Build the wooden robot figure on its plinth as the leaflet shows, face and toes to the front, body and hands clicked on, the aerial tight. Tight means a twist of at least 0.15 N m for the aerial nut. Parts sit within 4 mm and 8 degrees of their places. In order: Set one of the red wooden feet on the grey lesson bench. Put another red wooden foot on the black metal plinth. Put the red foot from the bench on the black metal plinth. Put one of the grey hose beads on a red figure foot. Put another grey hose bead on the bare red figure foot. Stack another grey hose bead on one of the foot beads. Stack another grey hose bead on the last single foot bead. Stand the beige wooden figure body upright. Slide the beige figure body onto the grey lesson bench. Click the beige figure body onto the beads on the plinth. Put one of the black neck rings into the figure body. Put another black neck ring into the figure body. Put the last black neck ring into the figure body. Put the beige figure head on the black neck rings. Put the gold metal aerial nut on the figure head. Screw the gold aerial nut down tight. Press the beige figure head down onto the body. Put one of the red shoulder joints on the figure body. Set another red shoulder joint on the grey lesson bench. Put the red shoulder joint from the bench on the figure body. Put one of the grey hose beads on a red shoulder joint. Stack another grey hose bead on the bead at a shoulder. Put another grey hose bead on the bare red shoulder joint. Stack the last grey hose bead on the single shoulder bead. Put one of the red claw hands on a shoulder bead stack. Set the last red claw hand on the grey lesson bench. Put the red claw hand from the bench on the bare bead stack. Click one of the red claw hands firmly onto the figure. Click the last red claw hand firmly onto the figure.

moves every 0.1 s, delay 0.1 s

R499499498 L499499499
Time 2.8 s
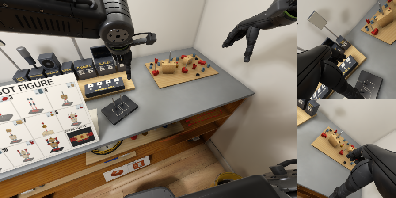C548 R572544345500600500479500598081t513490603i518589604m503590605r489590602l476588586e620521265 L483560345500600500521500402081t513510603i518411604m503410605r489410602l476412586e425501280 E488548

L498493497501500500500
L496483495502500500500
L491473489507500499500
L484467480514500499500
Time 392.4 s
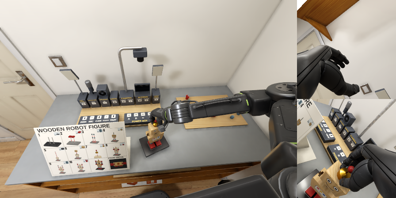C548 R510628329490599494444500583016t506522604i518549605m503551605r492534552l483533547e600563307 L392541314502559580526577442050t513492604i517429606m503430605r489429602l477428592e379569202 E488548

R501501499500515500500t516539480i499480490r500500498l500500498
hold
R501501498500505500500t518539480r499500498l500501498
hold
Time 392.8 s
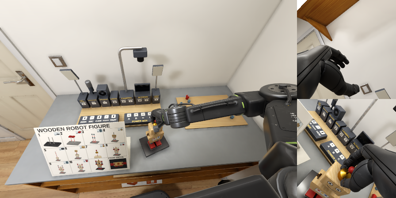C548 R510628329489599495459500591016t505522603i518548605m503551605r492534549l482533545e598565309 L392541314502559580526577442050t513492604i517429606m503430605r489429602l477428592e379569202 E488548

Rt508538480i498483491m501479489r500501499
hold
R502500498t498522488i498484493m500487494r500501499l500501500
Rt497520489m499487493
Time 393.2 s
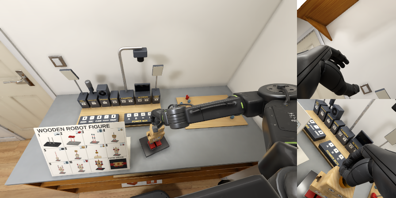C548 R510629329489599496461499592000t521540598i520544603m504543602r492535548l482534543e598566308 L392541314502560580526577442050t513492604i517429606m503430605r489429602l477428592e379569201 E488548

Ri496482492m499486492r499501499
Rt499522487i496480491m498485491
Rt499518489i497482492m498488493r500501500
Rt497504498i500496497m500500498r500499502l501499503
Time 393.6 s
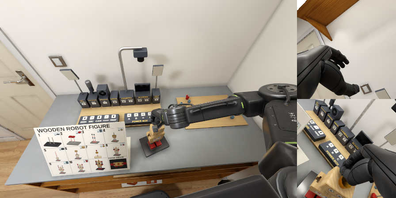C548 R510628329489599496461499592000t518540600i519544605m505542603r491536547l482535543e598565309 L392541314502559580526577442050t513492604i517429606m503430605r489429602l477428592e379569201 E488548

Rt495485503i500511500m500513501r500498505l500499503
Rt494478505i501515501m500518502r500498507l500499505
Rt493474505i500513501m500517502l500499504
Rt493476503i500509500m499510501
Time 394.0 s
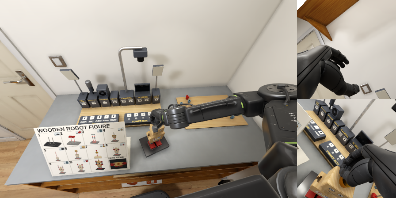C548 R510628329489599496461499592006t518534601i520553605m506552604r491534552l482534547e598566309 L392541314502559580526577442050t513492604i517429606m503430605r489429602l477428592e379569201 E488548

Rt496488501i500503500m499506501
Rt499500500i500501500m499502501r500500501l500500501
Rt501505500m500501501
hold
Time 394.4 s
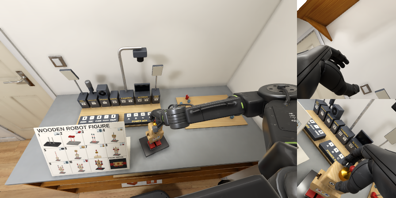C548 R510629329489599496461500592036t511512605i520561606m505561605r491533555l482533549e597566309 L392541314502559580526577442050t513492604i517429606m503430605r489429602l477428592e378569202 E488548

Rt501503500
hold
Rm500501501
hold
hold
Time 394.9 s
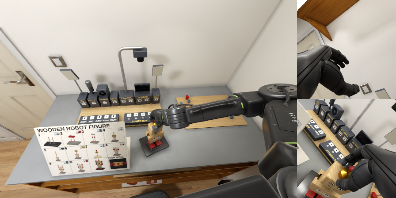C548 R510629329489599496461499592030t512518605i520561606m505561605r491533556l482533550e598566309 L392541314502559580526577442050t513492604i517429606m503430605r489429602l477428592e379569202 E488548

R502500500t500501500i500499500m500500501
R503499500500497500500
R503499500500483500500
R502499500500468500500
R501499499499455500500
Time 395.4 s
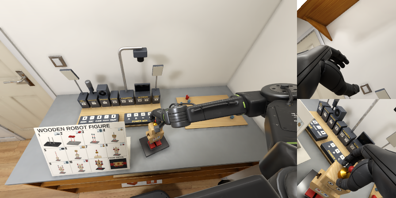C548 R510628329490599495453500588029t512518605i520560606m505560605r491533556l482533550e599565308 L392541314502559580526577442050t513492604i517429606m503430605r489429602l477428592e379569202 E488548

R501500499499453500500e505471501
R500499500500465501500
Rm500502501
hold
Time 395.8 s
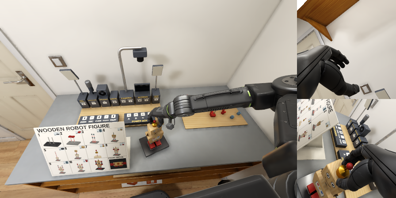C548 R510628329494599490418500557028t512518605i520560606m505559605r491533556l482533550e601557308 L392541314502559580526577442050t513492604i517429606m503430605r489429602l477428592e378569202 E488548

Rm500503501
R501500499
hold
R501500500t500506500i500494500m500494500
R500500501m500494499
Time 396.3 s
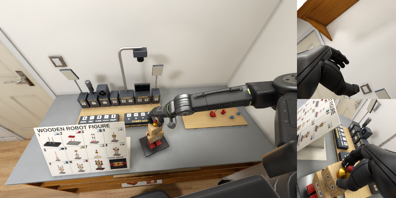C548 R510628329493599490416500555029t512518605i520560606m505561606r491533556l482533550e601556308 L392541314502559580526577442050t513492604i517429606m503430605r489429602l477428592e379569202 E488548

R500500502t500501500i500494500m500493499
Ri500494500m500494500
R500500500500501500500i500499500m500495500
R501500499500504500500m500494500
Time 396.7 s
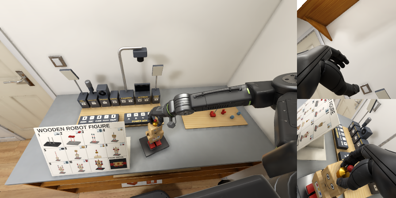C548 R510628330493599490416500555022t512519605i520553606m505554606r491533556l482533550e601556308 L392541314502559580526577442050t513492604i517429606m503430605r489429602l477428592e379569202 E488548

R501501499500509500500m500494499
R501501499500515500500t501512497i499494498m500496498
R501502499500519500500t503528491i498486495m499491495r500500498l501500498
R501502498500520500500t505540482i497480492m499485491
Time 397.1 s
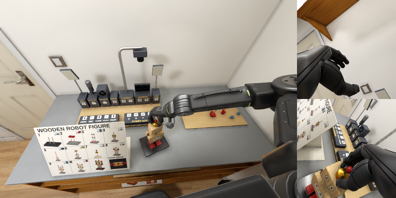C548 R510628330493599491421500561020t512518605i520552605m505550605r491533556l482533550e601558308 L392541314502559580526577442050t513492604i517429606m503430605r489429602l477428592e379569202 E488548

R500501499500521500500t506541480i496480491m499483490r500500497
R500500499500521501500m499482490l501500498
R499500499501521501500t509539480r500500498
R500500498501521501500r500500498l500500498e492509504
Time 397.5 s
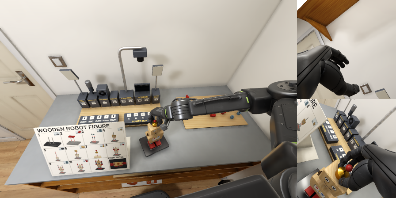C548 R510629330491599492437500578013t508523604i526548604m506550604r492533553l482533548e600562307 L392541314502559580526577442050t513492604i517429606m503430605r489429602l477428592e378569202 E488548

R499500498500519500500t514538480i491483491r500500498l500500498
R499500498500516500500
R500500499500511500500t516537481i492481491m497481490r500500498l500501498
R500500499500507500500t517538480i496479490r500501498
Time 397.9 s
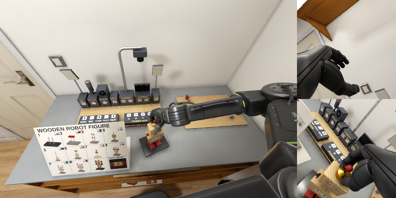C548 R510628330489599495456500590014t505524603i520550605m507550604r492533551l482533545e598565309 L392541314502559580526577442050t513492604i517429606m503430605r489429602l477428592e378569202 E488548

hold
hold
Rt517538479i495478489m500483491r500501499l500501499
hold
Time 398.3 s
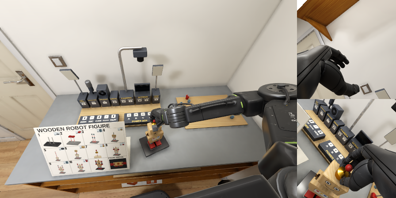C548 R510628330489599496461499592013t507524603i521550605m504549604r492534549l482534544e597565309 L392541314502559580526577442050t513492604i517429606m503430605r489429602l477428592e378569202 E488548

Rt514531487i496482492m500487493
Rt503512498i499493498m498495498
Rt497500500i500499500m498501500r500499501l500499501
Rt497499500i497501500m500505502
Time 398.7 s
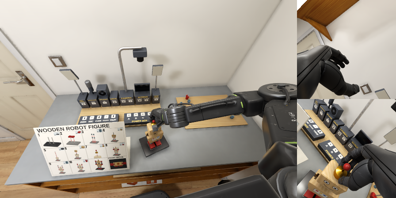C548 R510628330489599496461499592012t510523604i525551606m505546603r492535548l482535543e597565309 L392541314502559580526577442050t513492604i517429606m503430605r489429602l477428592e378569202 E488548

Rt498498499i499501499m500506501
Rt500498499i499502499m499504500
Rt502496499i499506499m499507500r500500501l500500501
R501500499t505495500i499508500m500511501r500500502l501499503
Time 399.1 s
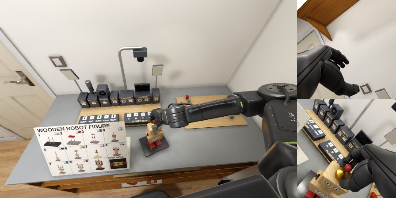C548 R510628330489599496461500592019t506520603i522553605m504551604r492534549l482534544e597565309 L392541314502559580526577442050t513492604i517429606m503430605r489429602l477428592e379569202 E488548

Rt507496501m501512501r500501504
Rt507498501m501510501l500500503
Rt502502501i499501500m501504501r500500503l500500503
Rm501498500r500499502
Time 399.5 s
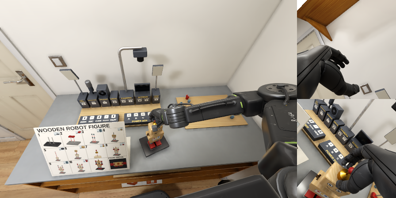C548 R510629330489599496461500592034t513515604i521560605m504563605r492534552l482533547e597566309 L392541314502559580526577442050t513492604i517429606m503430605r489429602l477428592e378569202 E488548

Rt499503500m501496500r500500502
Rt499503500l500500501
Rt499503500r500500501
Rt499503500
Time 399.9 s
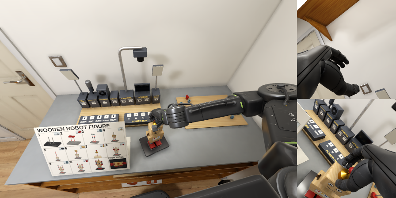C548 R510628330489599496461500592032t513516605i520561605m506561605r492534555l482533550e597566309 L392541314502559580526577442050t513492604i517429606m503430605r489429602l477428592e379569202 E488548

hold
Rt499503499
Rt499503499
R503500499500499500500m500499500
R506498499t500503500
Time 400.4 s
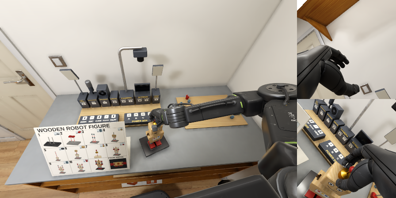C548 R510628330489599496461500592031t513517604i520561605m506561605r492534555l482533550e597566309 L392541314502559580526577442050t513492604i517429606m503430605r489429602l477428592e379569202 E488548

R507497499500489500500t500508499i500497500m500496499r500500499l500500499
R506497499500472500500t500508499r500500498l500500498
R503498499499456500500t500498500i500500501m500501500r499500500l501500500
R502499499499446500500i500502500r500500501e506467500
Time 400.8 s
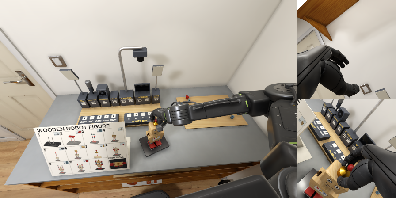C548 R511628329491599493446501584022t513523604i520558605m506558604r492534554l482533549e600564307 L392541314502559580526577442050t513492604i517429606m503430605r489429602l477428592e379569202 E488548

R500498501500453502500t499494501l500500501
R500498502501471502500t500498501
R500498502501487502500
hold
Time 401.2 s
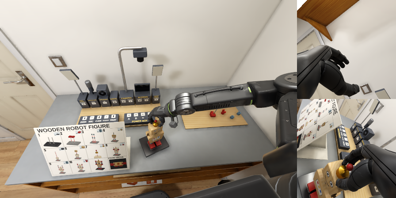C548 R511628329494599490413500550030t513518605i520560605m506560605r492534555l482533550e601555308 L392541314502559580526577442050t513492604i517429606m503430605r489429602l477428592e379569201 E488548

hold
hold
Rt500505499i500498500m500498500
R501500498t500507499i500496500m500496500
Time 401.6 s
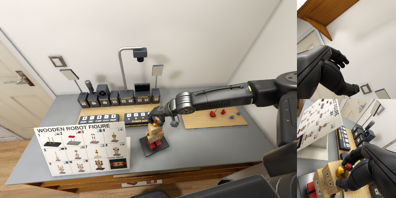C548 R511628329494599490413500548030t513518605i520560605m506560605r492534555l482533550e601554308 L392541314502559580526577442050t513492604i517429606m503430605r489429602l477428592e379569202 E488548

Ri500496500m500496500
R501500498500501500500t500504500i500496500m500496500
R501500498500507500500t500498500i500501500m500496500
R501501498500513500500i500501500m500496500
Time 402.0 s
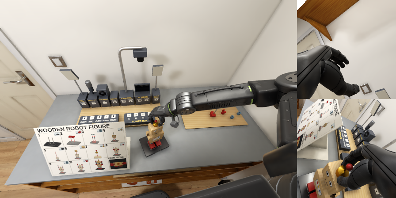C548 R511628329494599490413500549021t513523605i520557605m506556605r492534555l482533550e601554307 L392541314502559580526577442050t513492604i517429606m503430605r489429602l477428592e379569201 E488548

R501502499500519500500t500506498i499497499m500499499
R501501499500520500500t501514497i499492499m499496498r500500498l500500498
R501500499500515500500t502519495i499490498m499493497l501500498
Rt503519494i499489497m499491497r500500497
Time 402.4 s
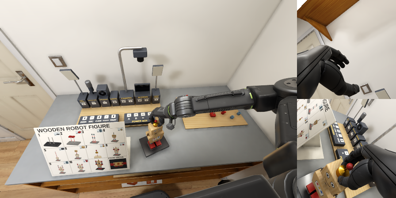C548 R511629329492599491424500565018t512525604i520556605m505554604r492534554l482533549e602558306 L392541314502559580526577442050t513492604i517429606m503430605r489429602l477428592e379569202 E488548

Rt503519493i498488496m500491496l501501498
Rt504521493i498487496m500490496r500500498
Rr500500498l500500498
Rt504521492r500500498l500500498
R500500499500504500500
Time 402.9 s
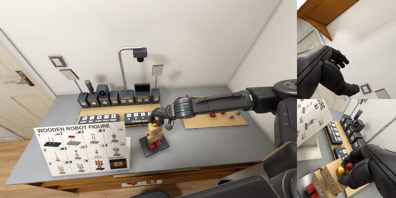C548 R511628329492599491427500568016t511526604i520556605m505553604r492534551l482533546e602560306 L392541314502559580526577442050t513492604i517429606m503430605r489429602l477428592e379569202 E488548

R500500499500510500500r500500498l500500498
R500500499500513500500
Rt505521492i498487496m500490496r499501498l500501499
Rl500501499
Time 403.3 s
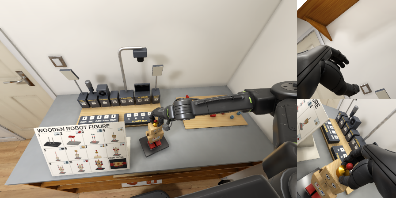C548 R511629329491599492434500575016t510526604i520555605m505554604r492534549l482534544e602561306 L392541314502559580526577442050t513492604i517429606m503430605r489429602l477428592e379569202 E488548

hold
Rt507522492r500501499l500501499
hold
R501500499501501501500
R501500499501507501500
R501499499501513500500
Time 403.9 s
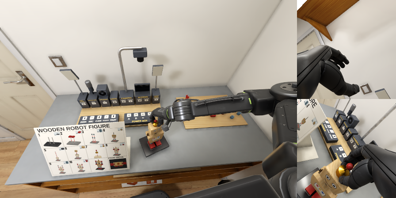C548 R511629329491599492436500577016t510526604i521555605m505554605r492535547l482535543e602562306 L392541314502559580526577442050t513492604i517429606m503430605r489429602l477428592e379569202 E488548

R500499499500512500500t508522492i497487496r500501499
hold
R500500500
Rt510522492
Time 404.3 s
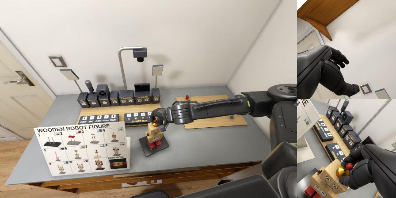C548 R511628329490599494445500583016t509526604i520555605m505554605r492536547l482535542e601564306 L392541314502559580526577442050t513492604i517429606m503430605r489429602l477428592e379569202 E488548

R501500500500501500500
hold
R501500499500505500500t511522491e499499502
R501500499500511500500e494502504
R501500499500513500500
R500500499500510500500
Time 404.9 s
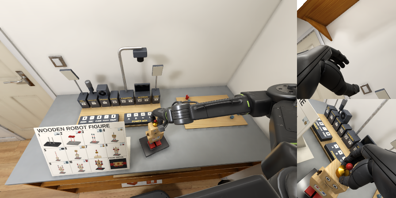C548 R511628329490599494449500586016t510526604i520555605m505553604r492536547l482535542e601564307 L392541314502559580526577442050t513492604i517429606m503430605r489429602l477428592e378569202 E488548

hold
Rt512522492i497486495
hold
hold
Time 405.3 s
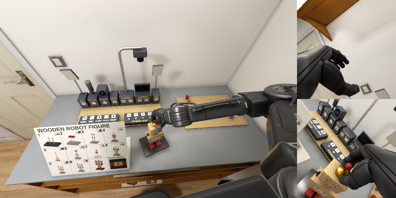C548 R511628329489599495456500590015t510526604i520555606m505553604r492536547l482535542e600565307 L392541314502559580526577442050t513492604i517429606m503430605r489429602l477428592e378569202 E488548

Rt507512497i499493498m500496499
Rt496498500i501499500m500506503
Rt496497500i501500500m500508503
Rt497496500i501501500m500507501
